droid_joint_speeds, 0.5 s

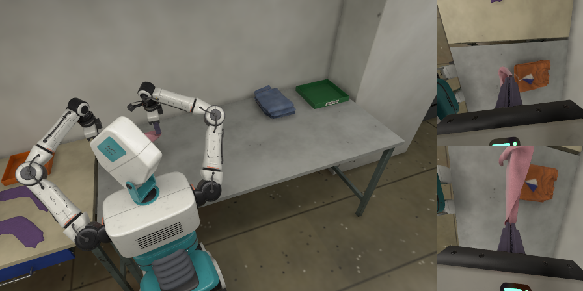R joints 138 27 -96 82 -60 105 -24, 446 -138 1112, 21 -1 -98, 96 -17 21, 2. L joints 136 25 -98 76 120 -103 -39, 473 131 1109, 21 -3 -98, 98 -4 21, 2. Torso joints 212. Base. Camera -654 -53 1936, 70 -25 -67, -40 -91 -8

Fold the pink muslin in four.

[0.12, -0.03, -0.07, -0.08, 0.05, 0.00, -0.11, 0.96, 0.05, -0.05, 0.03, -0.09, -0.01, -0.05, -0.08, 1.00, 0.000, 0.000, 0.000, 0.000]
